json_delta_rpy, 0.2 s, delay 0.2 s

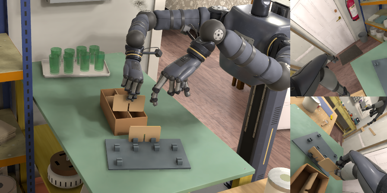R 638 3 971, 27 1 -96, 27 96 8, 0, tips 15 40 125, 24 55 125, 6 54 126, -9 40 59, -21 40 54. L 707 344 1155, 0 0 -100, -100 0 0, 96, tips 15 12 123, 23 -106 124, 6 -106 125, -10 -40 67, -22 -39 60. Base. Camera 1432 1296 1771, -49 -74 -46, -85 51 9

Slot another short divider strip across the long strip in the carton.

{"right": {"position": {"x": -8.4, "y": -14.1, "z": -11.7}, "rotation": {"roll": 0.0, "pitch": 0.0, "yaw": 0.4}, "middle": {"middle_x": 0.4, "middle_y": -1.2, "middle_z": -0.2}, "ring": {"ring_x": -0.4, "ring_y": 0.8, "ring_z": -0.9}, "little": {"little_x": -0.1, "little_y": 0.5, "little_z": -0.9}}}
